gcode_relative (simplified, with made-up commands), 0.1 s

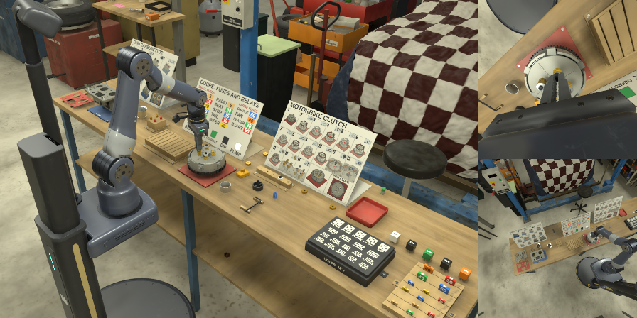R 464 15 124, 0 0 -100, 33 94 0, 8. Base. Camera -565 -1216 1099, 60 58 -55, 70 -72 0

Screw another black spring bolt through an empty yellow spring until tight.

G91 G1 X0.8 Y-0.7 Z0.0 A0.0 B0.0 C-2.0 S0.4
